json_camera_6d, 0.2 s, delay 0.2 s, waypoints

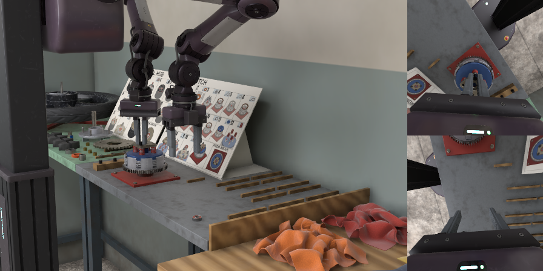R -50 40 1608, 0 98 22, 84 -12 53, 66. L -183 14 1772, 1 98 20, -98 -3 17, 9. Base. Camera 508, 0 -98 -21
{"right": {"position": [-0.050, 0.040, 1.608], "rotation": [-0.548, -0.179, 0.817, 0.837, -0.120, 0.534], "gripper": 0.066}, "left": {"position": [-0.183, 0.014, 1.772], "rotation": [-0.173, 0.197, -0.965, -0.985, -0.028, 0.171], "gripper": 0.009}, "base": [0.000, 0.000, 0.000]}

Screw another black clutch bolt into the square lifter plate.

{"right": {"position": [-0.050, 0.040, 1.609], "rotation": [-0.552, -0.168, 0.817, 0.834, -0.116, 0.540], "gripper": 0.066}, "left": {"position": [-0.184, 0.014, 1.773], "rotation": [-0.445, 0.186, -0.876, -0.895, -0.089, 0.436], "gripper": 0.017}, "base": [0.000, 0.000, 0.000]}
